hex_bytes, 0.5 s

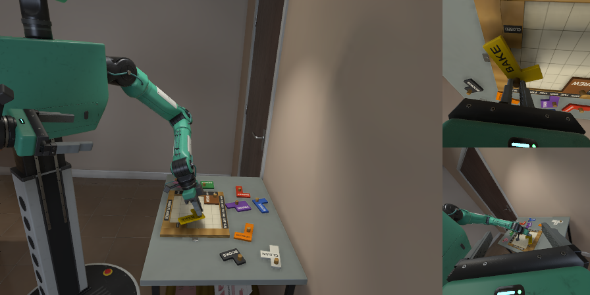R -323 208 587, 67 17 72, 66 30 -69, 110. L -44 651 941, 38 92 -5, 7 2 100, 15. Base. Camera 727, 3 36 93, 100 -7 0

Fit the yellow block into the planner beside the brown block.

80180180480080080000071DA3C8526237DC3CAFFF800800800
